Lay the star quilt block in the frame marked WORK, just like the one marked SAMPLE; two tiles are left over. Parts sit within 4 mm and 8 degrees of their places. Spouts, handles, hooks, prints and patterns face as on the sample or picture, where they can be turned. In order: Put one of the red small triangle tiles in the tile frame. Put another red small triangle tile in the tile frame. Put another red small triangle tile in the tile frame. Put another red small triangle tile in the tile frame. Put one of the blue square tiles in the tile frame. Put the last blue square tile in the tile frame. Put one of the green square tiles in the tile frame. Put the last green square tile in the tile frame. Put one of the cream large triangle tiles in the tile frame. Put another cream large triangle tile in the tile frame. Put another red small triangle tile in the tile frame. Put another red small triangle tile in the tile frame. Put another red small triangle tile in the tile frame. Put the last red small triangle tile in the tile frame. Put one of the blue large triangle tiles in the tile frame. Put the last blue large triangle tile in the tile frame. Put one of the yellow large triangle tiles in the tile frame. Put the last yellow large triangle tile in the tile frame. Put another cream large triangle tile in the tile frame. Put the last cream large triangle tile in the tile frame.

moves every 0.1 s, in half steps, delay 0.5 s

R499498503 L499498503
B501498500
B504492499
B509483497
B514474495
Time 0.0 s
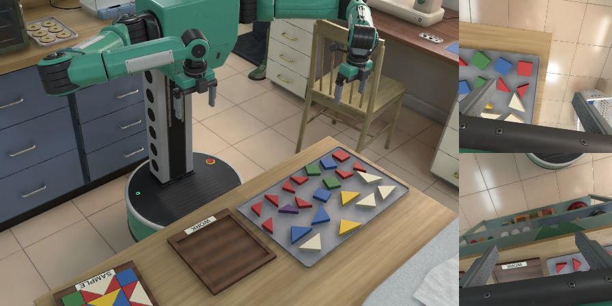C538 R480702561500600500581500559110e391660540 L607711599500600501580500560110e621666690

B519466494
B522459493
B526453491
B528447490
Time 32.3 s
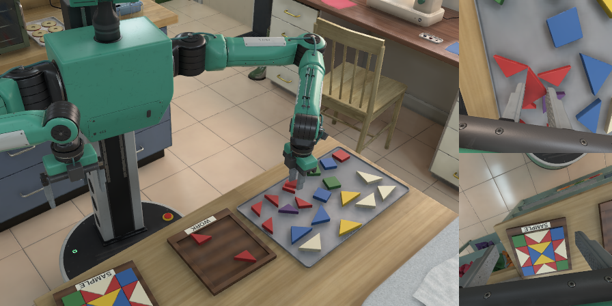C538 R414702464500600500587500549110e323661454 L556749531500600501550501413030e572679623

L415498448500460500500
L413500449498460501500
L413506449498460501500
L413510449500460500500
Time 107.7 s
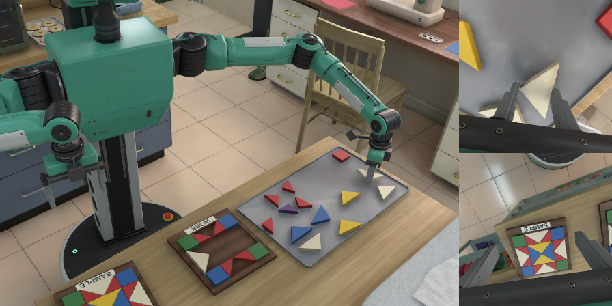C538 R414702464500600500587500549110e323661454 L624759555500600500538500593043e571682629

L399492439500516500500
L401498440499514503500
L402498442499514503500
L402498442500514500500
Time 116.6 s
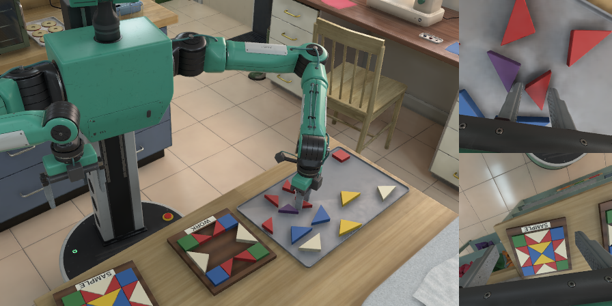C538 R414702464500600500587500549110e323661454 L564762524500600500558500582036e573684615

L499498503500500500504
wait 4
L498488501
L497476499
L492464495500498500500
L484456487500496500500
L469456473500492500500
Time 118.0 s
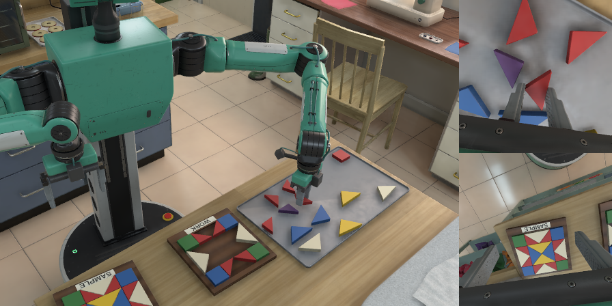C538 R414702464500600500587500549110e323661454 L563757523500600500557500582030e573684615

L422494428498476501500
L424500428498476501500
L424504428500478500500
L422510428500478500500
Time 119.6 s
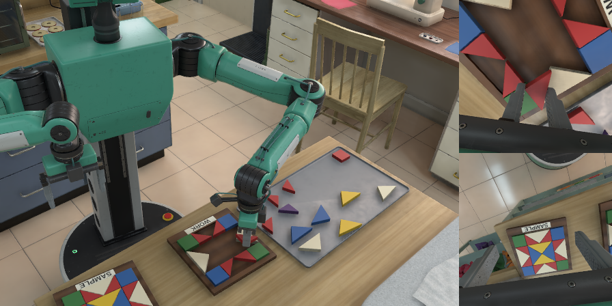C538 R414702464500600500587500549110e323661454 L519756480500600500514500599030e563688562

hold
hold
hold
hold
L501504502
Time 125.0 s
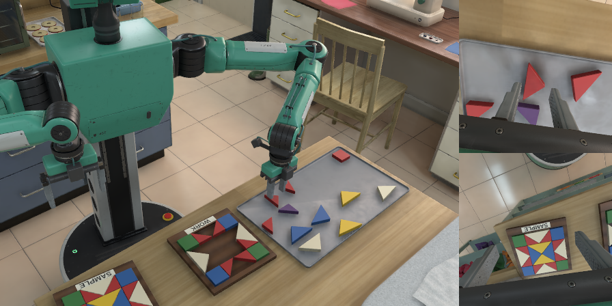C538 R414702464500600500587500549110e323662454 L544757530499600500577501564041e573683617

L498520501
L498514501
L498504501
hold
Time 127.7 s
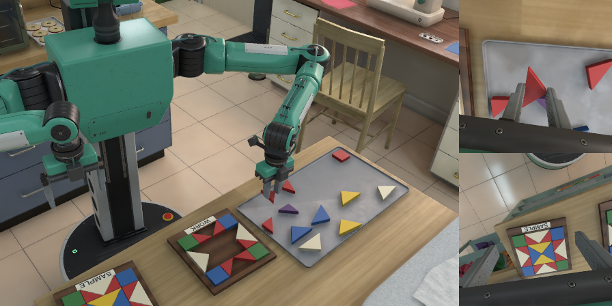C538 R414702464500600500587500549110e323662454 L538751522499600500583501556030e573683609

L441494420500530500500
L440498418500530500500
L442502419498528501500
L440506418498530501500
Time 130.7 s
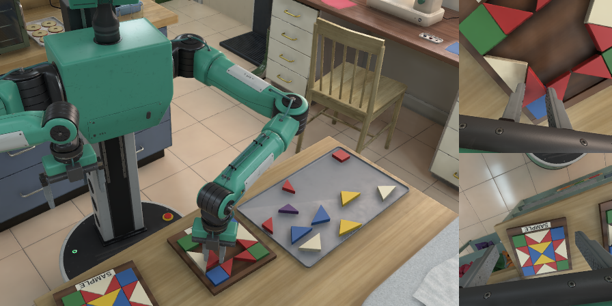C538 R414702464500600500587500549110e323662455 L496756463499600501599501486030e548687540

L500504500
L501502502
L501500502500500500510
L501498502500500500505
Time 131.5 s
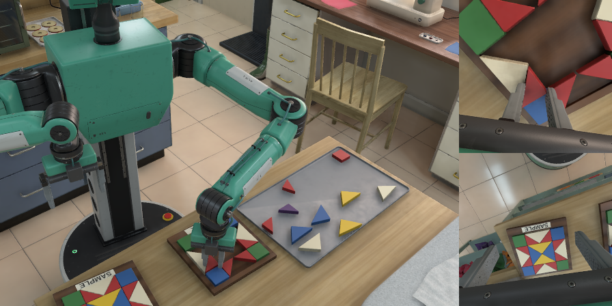C538 R414702464500600500587500549110e323662455 L496760462499600501599501486030e547690539

L500490504
L501480504
L508468510
L516460520
L531460533498498501500e528476530
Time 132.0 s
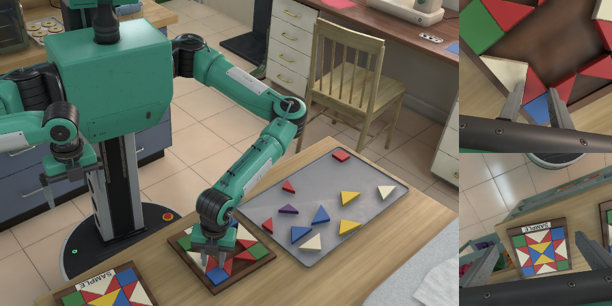C538 R414702464500600500587500549110e323662455 L496760462499600501599501486035e547690539

L547464547498496501506e541474549
L564478564500494500500
L575490577500494500500
L581500581500494500500
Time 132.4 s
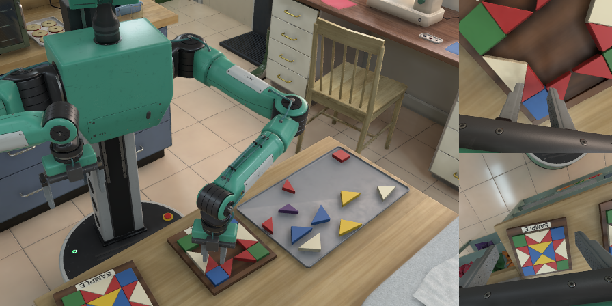C538 R414702464500600500587500549110e323662455 L497756463500600501599501486035e548688539

L582508583500494500500
L581514581502492499500e540502592
L578516578502492499500e532500588
L568520569500494500500e525502578
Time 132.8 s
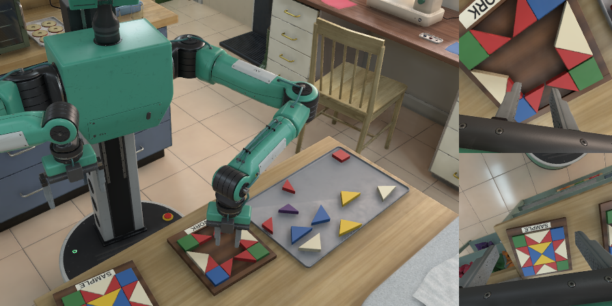C538 R414702464501600500587500549110e323662455 L507750474500600500599500489041e556683549

L555522557500496500500e518506566
L538520539e510508543
L524514525500498500500e505506524
L509508512e501504508
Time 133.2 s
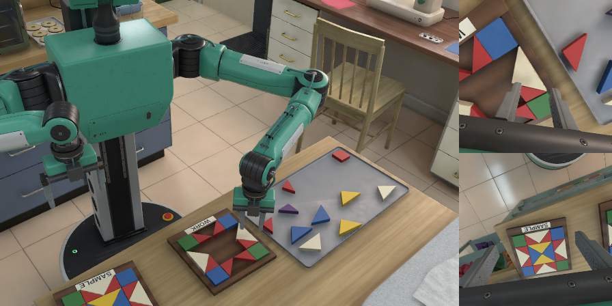C538 R414702464500600500587500549110e323662455 L524752490500600500600500495041e567684570

L502502506e501504502
Le499496492
L499500503
hold
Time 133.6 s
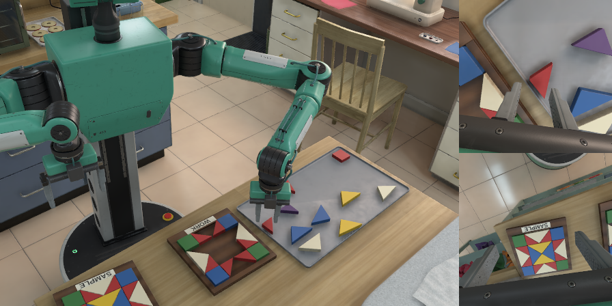C538 R414702464500600500587500549110e323661454 L535756500499600500600501497041e571684584

L498500501
L498508501
L499518498
L499522498
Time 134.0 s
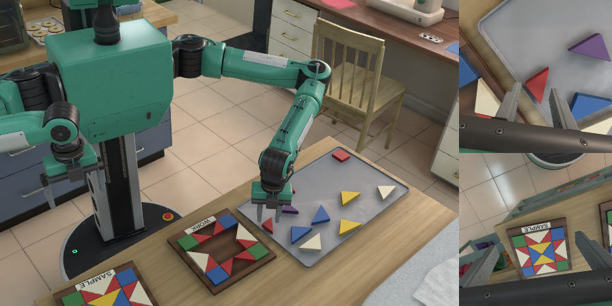C538 R414702464500600500587500549110e323662455 L536757501499600500600501498041e571685586

L498520501
L499512503
hold
hold
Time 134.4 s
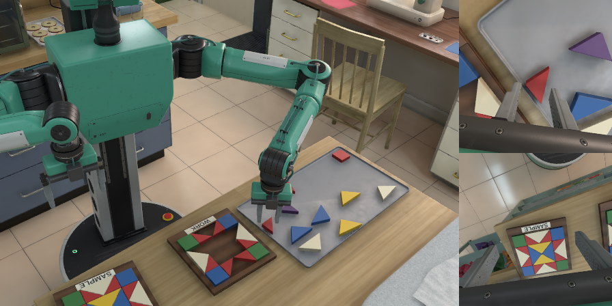C538 R414702464500600500587500549110e323662455 L535758501499600500600501498041e571685586

L500498500500500500484
hold
hold
L499498503
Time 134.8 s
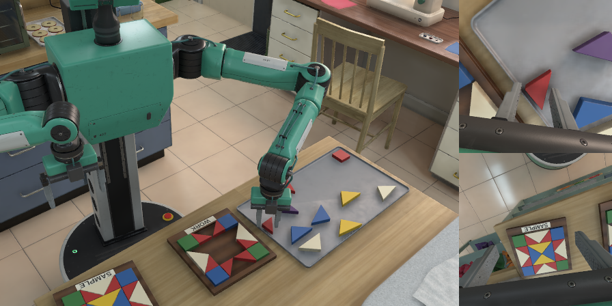C538 R414702464500600500587500549110e323662455 L535762501499600500600501497041e571687585

hold
L499498503500500500493
L499498503500500500504
hold
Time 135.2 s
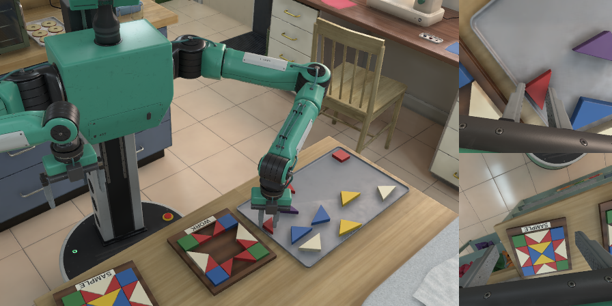C538 R414702464500600500587500549110e323662455 L535762501499600500600501497030e571687585

hold
L500498500
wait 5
L498498501
hold
hold
hold
L498490501
L496478501
L489464500
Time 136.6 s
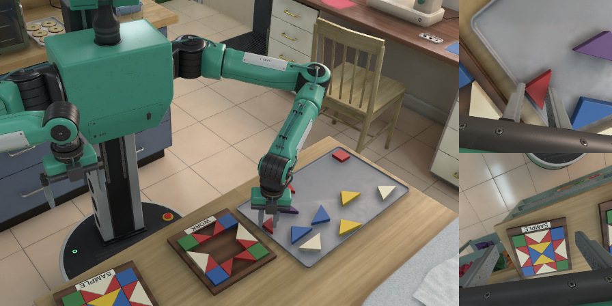C538 R414702464500600500587500549110e323662455 L535762501499600500600501497030e571687585

L480456497500502500500
L463456492500504500500
L446464486500508500500
L426478478500510500500e486490445
L413494477500510500500e479498431
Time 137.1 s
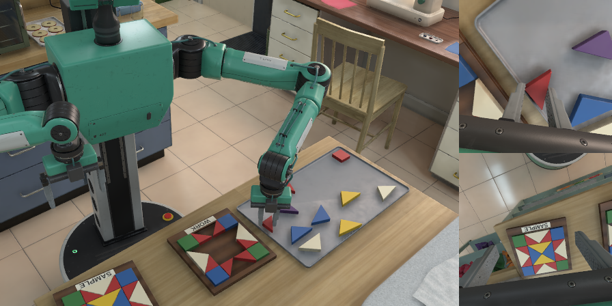C538 R414702464500600500587500549110e323662455 L535759501499600500600501497030e571686585

L418510479500510500500e478506435
L434518484500508500500
L455518489
L473514495500502500500
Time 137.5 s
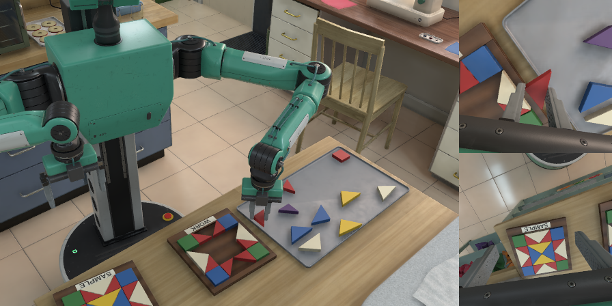C538 R414702464500600500587500549110e323662455 L528752499499600500600501495030e570684581

L487510499
L496504500498502501500
hold
hold
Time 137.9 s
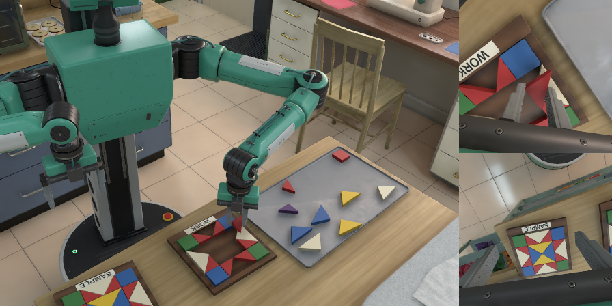C538 R414702464500600500587500549110e323662455 L511754494500600500599500487030e566684569

hold
L499504503
L501508502
L501512502
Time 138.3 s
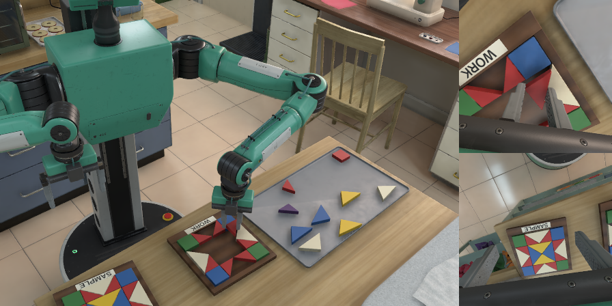C538 R414702464500600500587500549110e323662455 L508756493499600500599501486030e565685566

L501512502
L500510506
L503506508
L503504508
L501504504
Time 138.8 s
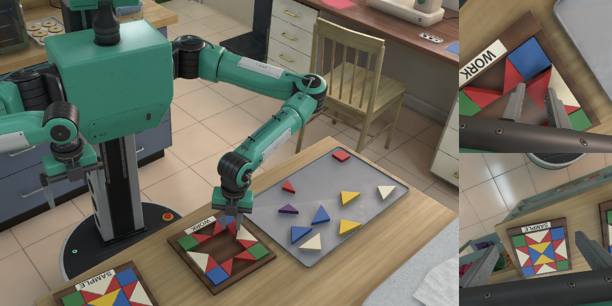C538 R414702464500600500587500549110e323662455 L508757493499600500599501486030e565686566

hold
L499500503500500500510
L499500503500500500505
hold
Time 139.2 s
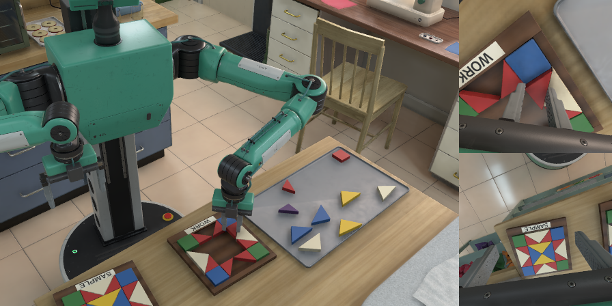C538 R414702464500600500587500549110e323662455 L509759494499600500599501486030e565687566

hold
hold
hold
L501488502
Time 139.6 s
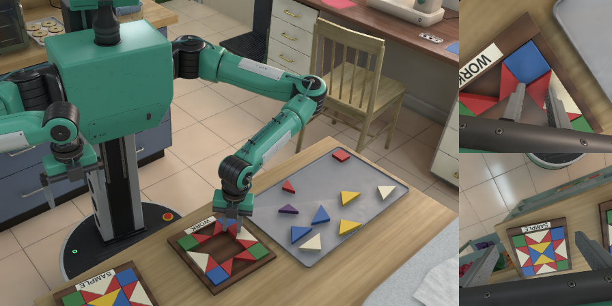C538 R414702464500600500587500549110e323662455 L509760494499600500599501486034e565688567

L501478502
L505468509500498500500
L513462519500496500500
L530462536500492500500
L544466550500488500506e523476562
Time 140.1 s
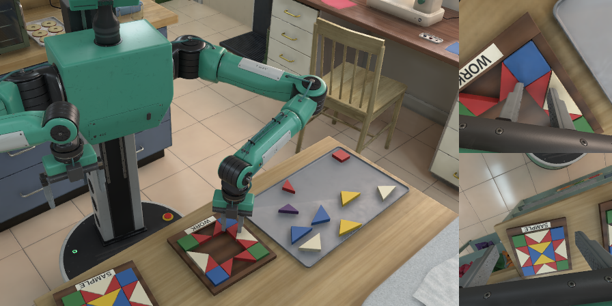C538 R414702464500600500587500549110e323662455 L509760494499600500599501486035e565688567

L561478567500482500500
L570488579500478500500
L576496585500478500500
L578498584500478500500
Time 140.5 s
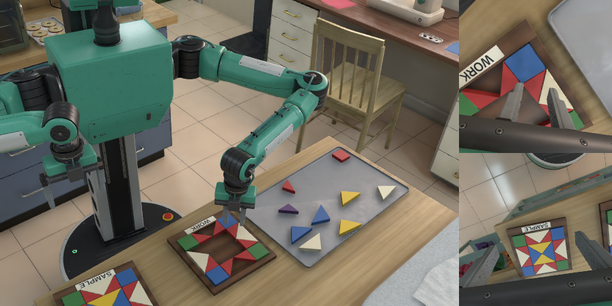C538 R414702464500600500587500549110e323662455 L511753496499600500599501488035e566685569

L575504583502478499500
L573510584502478499500e501492606
L575514583502478499500
L575516581500478500500
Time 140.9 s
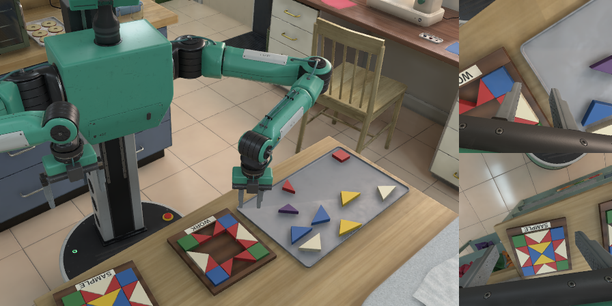C538 R414702464500600500587500549110e323662455 L524749510499600500600501501041e572682586

L565520572500482500500
L552522560500486500500
L534518541502490499500
L520516525502492499500
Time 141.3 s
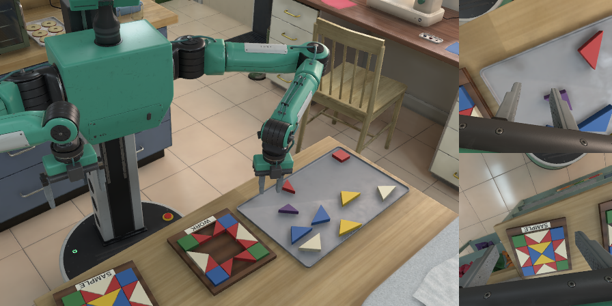C538 R414702464500600500587500549110e323662455 L540751528499600500598501517041e573681611

L509508512
hold
hold
L498498501
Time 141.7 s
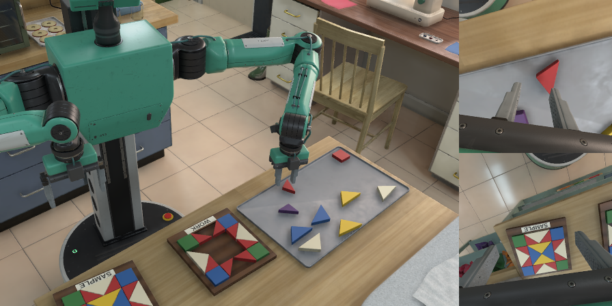C538 R414702464500600500587500549110e323663455 L553755541499600500596501529041e571682630

L498500501
L498508501
L498516501
L498520501
L498520501
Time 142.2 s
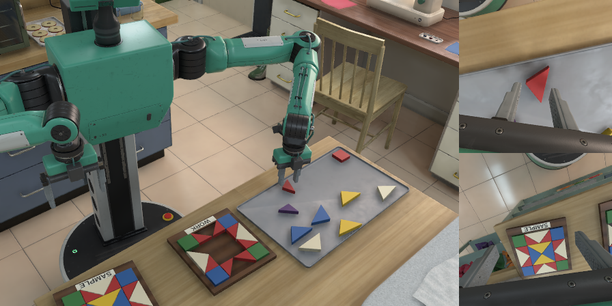C538 R414702464500600500587500549110e323663455 L555757544499600500595501532041e570682633

L498512501
L498504501
hold
L498498501500500500484
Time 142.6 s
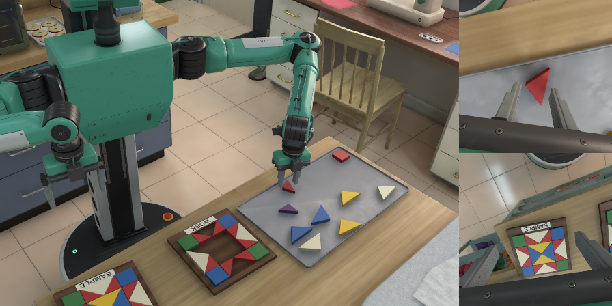C538 R414702464500600500587500549110e323663455 L555760544499600501595501532041e570682633

hold
hold
hold
hold
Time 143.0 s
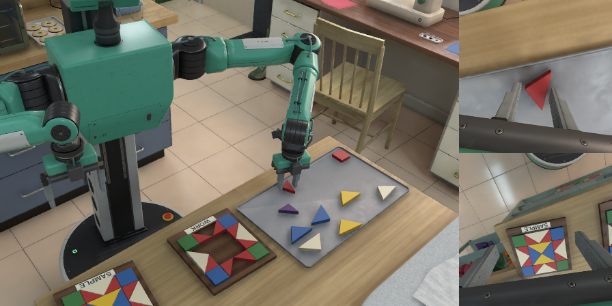C538 R414702464500600500587500549110e323663455 L555762543499600500595501532041e570683632

L499498503497500499493
L499498503497500499504
L498498501500500500500
hold
L500498500
hold
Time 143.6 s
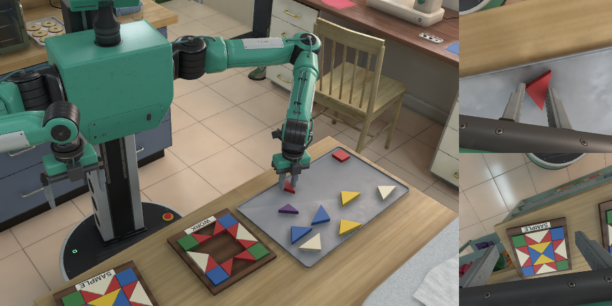C538 R414702464500600500587500549110e323663455 L555762543499600501595501532030e570683632

hold
hold
L498490501
L498478501
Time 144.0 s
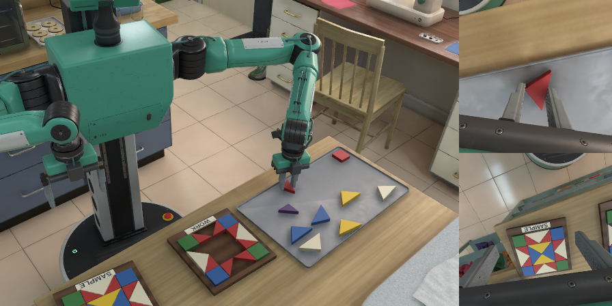C538 R414702464500600500587500549110e323663455 L554762543499600500595501532030e570683632

L495464498500504500500
L489456493500508500500e502488495
L479456484500514500500e506486481
L472462476500522500500
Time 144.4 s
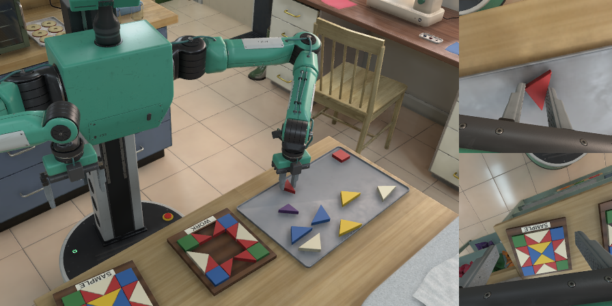C538 R414702464500600500587500549110e323663455 L555762543499600500595501532030e570683632

L462470467500530500500
L458476460500536500500
L454484457500538500500
L452494458500538500500
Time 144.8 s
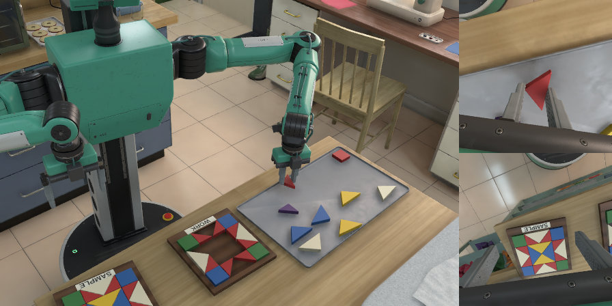C538 R414702464500600500587500549110e323662455 L554755542499600500596501528030e570682633

L452498458500538500500
L454498457500538500500
L455498459500536500500e504500435
L453498460500536500500e503494433
